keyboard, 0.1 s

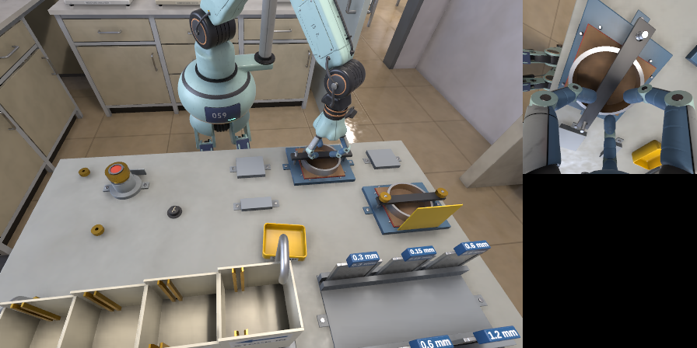R 212 566 569, 1 100 0, 11 0 -99, 42, tips 0 -29 133, 25 15 133, -25 15 133. Base. Camera 1457, 3 76 64, 100 -4 0

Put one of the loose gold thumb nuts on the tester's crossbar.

> a20 r5 s8 l2
